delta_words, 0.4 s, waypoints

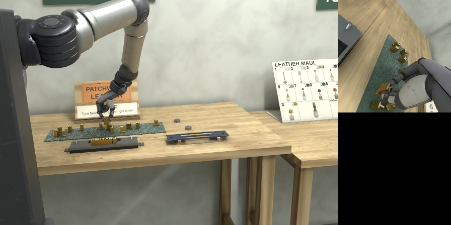R -249 367 1211, 0 100 1, -98 0 17, 5, tips 13 26 104, 13 50 105, 5 37 53, -9 36 47. Base. Camera 435, -1 28 96, 100 3 0

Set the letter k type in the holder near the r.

R left 10 near 40 ccw 40 close 5t501512497i502488496m500500500r500500500
